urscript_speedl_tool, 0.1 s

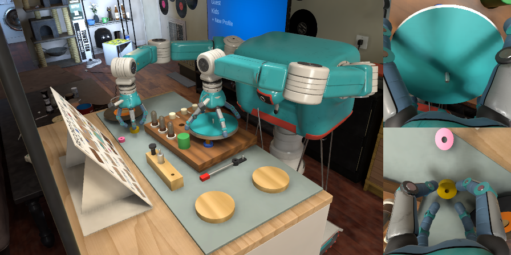R -248 540 1014, 0 100 0, -25 0 97, 41, tips 0 -27 123, 27 0 123, 0 27 123, -27 0 123. L 42 503 906, -1 100 0, -94 -1 -35, 126, tips 0 91 111, 91 0 111, 0 -91 111, -91 0 111. Base. Camera 584, -3 49 87, 100 6 0

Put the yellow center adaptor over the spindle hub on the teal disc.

speedl(in_tool([0.000, 0.000, 0.000, 0.00, 0.00, 0.00]), a=5) # right
rq_move(171) # right
set_thumb([0.000, 0.000, 0.000]) # right
set_index([0.000, 0.000, 0.000]) # right
set_middle([0.000, 0.000, 0.000]) # right
set_ring([0.000, 0.000, 0.000]) # right
speedl(in_tool([0.000, 0.000, 0.000, 0.00, 0.00, 0.00]), a=5) # left
rq_move(0) # left
set_thumb([0.000, 0.000, 0.000]) # left
set_index([0.008, 0.000, -0.010]) # left
set_middle([0.000, 0.000, 0.000]) # left
set_ring([0.000, 0.000, 0.000]) # left
set_base([0.000, 0.000, 0.00])
